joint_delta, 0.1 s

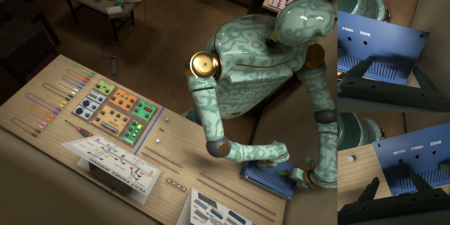R joints 67 -1 -94 79 91 -95 149, 393 79 102, 3 4 -100, 61 79 5, 83. L joints 54 31 -58 73 96 -107 29, 507 225 99, -8 -9 -99, 61 78 -12, 110. Torso joints 398. Base. Camera 464 -503 1034, -42 17 -89, 20 98 10

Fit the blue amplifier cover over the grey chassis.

R500505509505500509491527 B500500500
